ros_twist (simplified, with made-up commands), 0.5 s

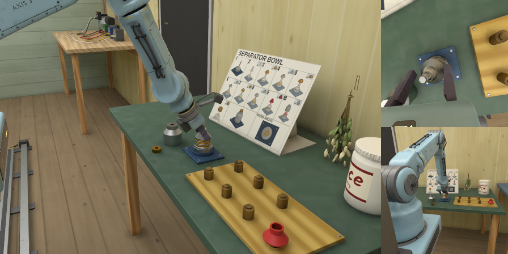R 706 -20 62, 55 -4 -83, -7 -100 1, 58. Base. Camera 287 -787 449, 40 83 -38, 90 -43 0

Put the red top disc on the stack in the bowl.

twist: {linear: {x: -0.048, y: -0.036, z: 0.017}, angular: {x: 0.00, y: 0.01, z: -0.02}}
gripper: {position: 0.058}
cmd_vel: {linear: {x: 0.000, y: 0.000}, angular: {z: 0.000}}
